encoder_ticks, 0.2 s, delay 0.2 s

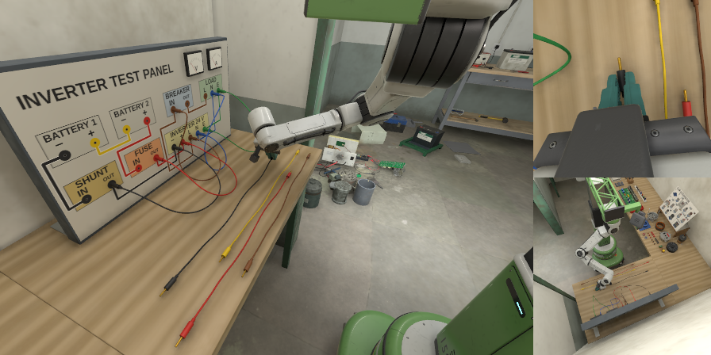R joints 88 61 -121 115 23 -100 128, 684 -304 44, 2 -57 -82, -100 -4 0, 10. Torso joints 536. Base. Camera 388 475 518, 31 -76 -57, -91 -41 5
3048,2743,674,3354,2306,914,3500,10,536,0,0,2048

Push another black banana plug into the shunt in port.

3012,2812,686,3527,2327,865,3439,0,534,0,0,2048
